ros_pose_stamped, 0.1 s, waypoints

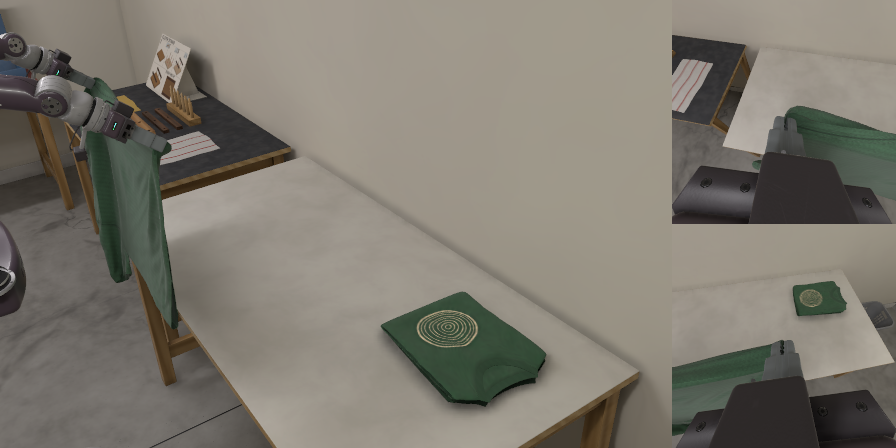R 468 -296 601, 78 -14 -61, -8 -99 14, 3. L 470 288 593, 77 13 -62, 6 -99 -14, 2. Base. Camera 108 -1618 1137, 44 75 -50, 84 -54 -6
right_pose: {position: {x: 0.4682, y: -0.2956, z: 0.6010}, orientation: {x: 0.898, y: -0.004, z: 0.434, w: 0.078}}
right_gripper: {position: 0.0029}
left_pose: {position: {x: 0.4698, y: 0.2883, z: 0.5928}, orientation: {x: -0.900, y: 0.003, z: -0.428, w: 0.076}}
left_gripper: {position: 0.0023}
base: {forward: 0.0000, left: 0.0000, turn_left: 0.000}

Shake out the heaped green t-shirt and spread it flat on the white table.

right_pose: {position: {x: 0.4666, y: -0.2959, z: 0.6019}, orientation: {x: 0.897, y: -0.001, z: 0.436, w: 0.079}}
right_gripper: {position: 0.0021}
left_pose: {position: {x: 0.4683, y: 0.2888, z: 0.5936}, orientation: {x: -0.900, y: 0.002, z: -0.429, w: 0.077}}
left_gripper: {position: 0.0000}
base: {forward: 0.0003, left: 0.0000, turn_left: 0.000}
